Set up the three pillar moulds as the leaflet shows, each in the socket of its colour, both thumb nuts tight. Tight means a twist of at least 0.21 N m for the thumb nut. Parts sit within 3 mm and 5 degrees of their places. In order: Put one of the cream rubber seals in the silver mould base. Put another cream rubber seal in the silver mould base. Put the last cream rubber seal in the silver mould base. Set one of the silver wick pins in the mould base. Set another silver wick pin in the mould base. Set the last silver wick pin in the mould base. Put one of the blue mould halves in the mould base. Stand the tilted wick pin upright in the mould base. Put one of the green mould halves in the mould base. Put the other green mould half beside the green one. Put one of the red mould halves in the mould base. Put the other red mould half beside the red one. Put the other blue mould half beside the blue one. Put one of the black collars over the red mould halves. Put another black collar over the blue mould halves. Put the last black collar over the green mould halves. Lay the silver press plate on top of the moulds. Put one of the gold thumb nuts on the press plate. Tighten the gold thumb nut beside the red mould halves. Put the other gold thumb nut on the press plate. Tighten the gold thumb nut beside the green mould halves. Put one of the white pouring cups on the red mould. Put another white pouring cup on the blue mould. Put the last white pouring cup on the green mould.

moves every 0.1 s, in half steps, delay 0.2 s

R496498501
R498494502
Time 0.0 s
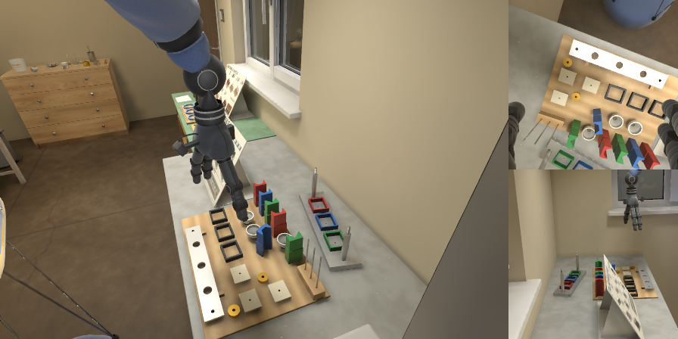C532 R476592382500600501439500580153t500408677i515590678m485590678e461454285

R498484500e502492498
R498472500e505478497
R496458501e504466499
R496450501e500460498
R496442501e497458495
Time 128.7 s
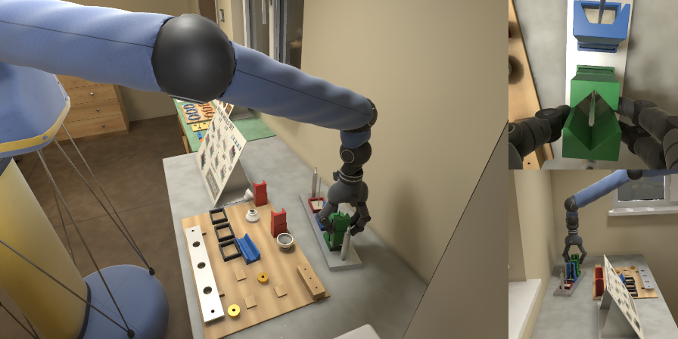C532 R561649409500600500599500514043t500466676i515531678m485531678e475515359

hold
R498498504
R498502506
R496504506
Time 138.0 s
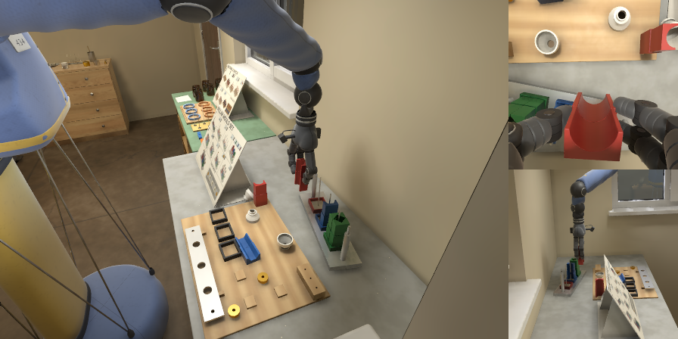C532 R536621448499600500460500591043t500467676i515532678m485532678e478486369

R534464534500422498500e507494544
R534466534500422500500
R532474534500422500500e507502552
R532484534500424500500e507510552
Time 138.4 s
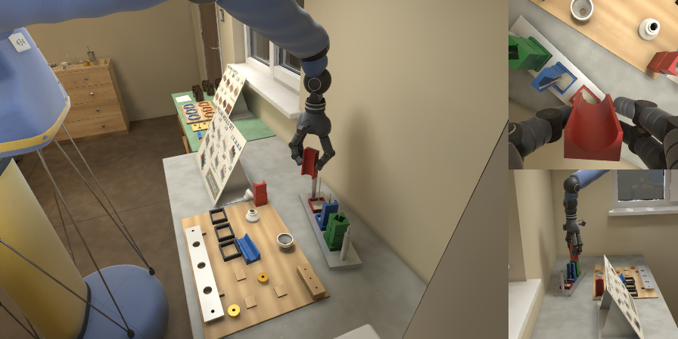C532 R544615454500600500417500555043t500467676i515532678m485532678e479482379

R530502530500428498500e510520557
R528518530500432498500e510534555
R520542523500446498500e509550548
R513564515500462498500e507556544
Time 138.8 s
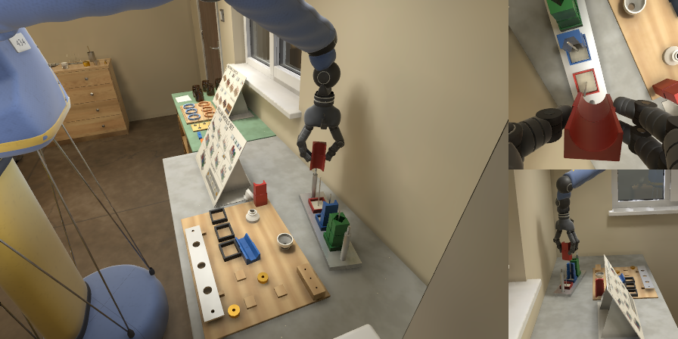C532 R552616462500600500400500501043t500467676i515532678m485532678e481484389

R507576508500480498500e504558538
R500584502500492498500
R498580498
R496574496e503576514
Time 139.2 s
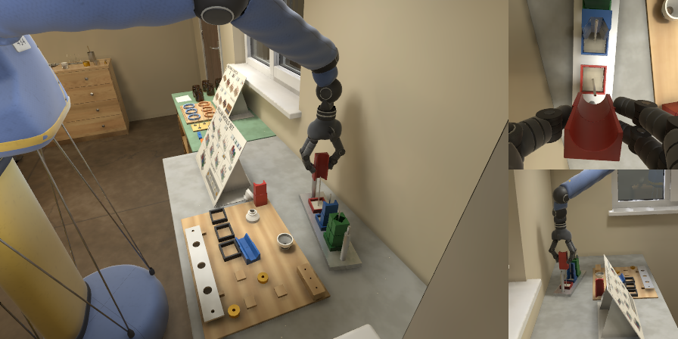C532 R554631463500600499401500487043t500467676i515532678m485532678e482495395

R496564494500500498500e499574508
R496552494e499556512
R496536498
R498520500
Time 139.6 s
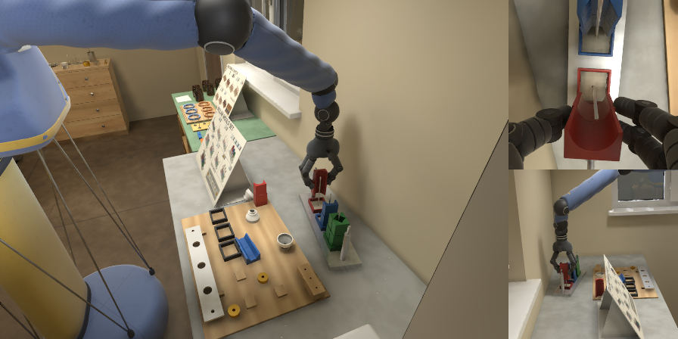C532 R554646462500600499401500487043t500467676i515532678m485532678e482507397

R496508500
R496500500
hold
hold
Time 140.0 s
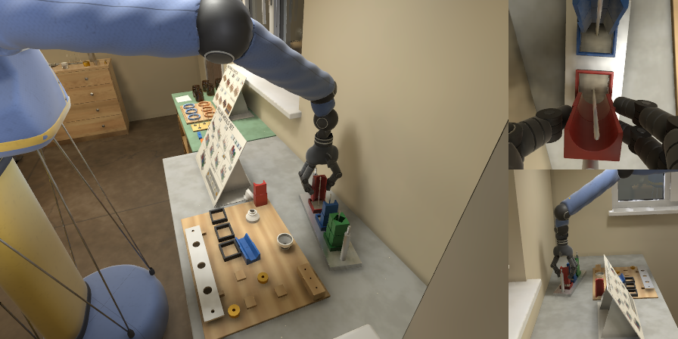C532 R553649462500600499401500487043t500467676i515532678m485532678e482509397

R498498500
R498502500502500500500
R498504500
R498506500
R496506502
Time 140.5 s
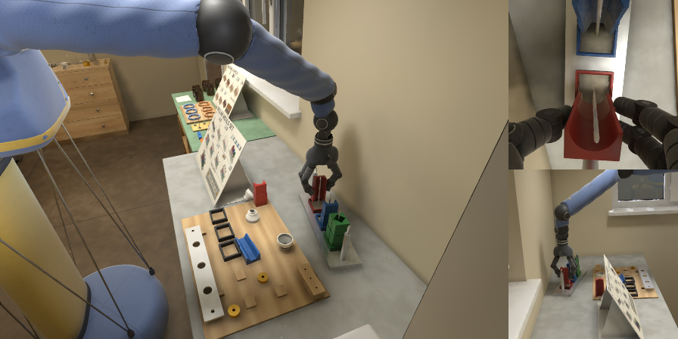C532 R554650462500600500401500487043t500467676i515532678m485532678e482510397

R496508502502500498500
R498508500
R496508500
R496506502
